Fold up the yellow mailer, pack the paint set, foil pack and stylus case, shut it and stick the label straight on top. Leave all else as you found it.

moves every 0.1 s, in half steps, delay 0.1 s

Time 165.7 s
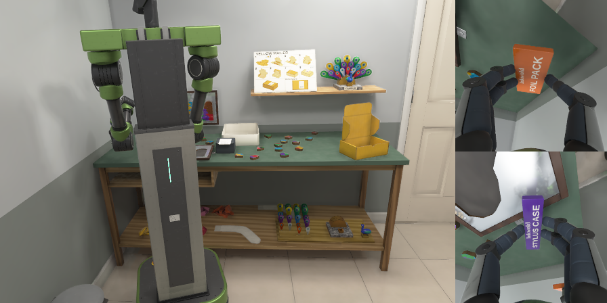C519 R380652737481597512451501413024t500482645i512525646m488522647e447620666 L326640739493597524406502467044t500531645i512467647m488471646e359621650

R632468461503538500500 L510510586479520497500
R630472461503538500500 L507506554485516497500
R630476458501538502500 L504502526492508499500
R628478459501540502500
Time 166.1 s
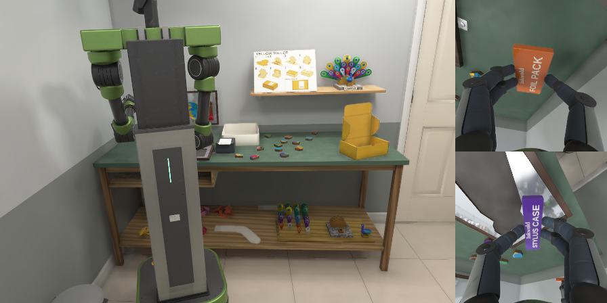C519 R403647731484597518433502426024t500482646i512525646m488522647e460624657 L327642753497599514403500477044t500531645i512467647m488471646e357614667

R625482459501542502500
R617488461501544502500
R608494463501544502500
R593498468503542500500
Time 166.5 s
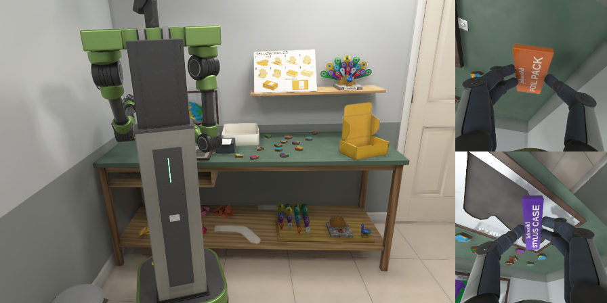C519 R426644723487596523415501448024t500482646i512525646m488522647e474625645 L327641753497599513403500477044t500531645i512467647m488471646e357613668

R576502475503538500500
R548504483502526499500
Rt500503499i500501500m500493498
R507500496500504500500
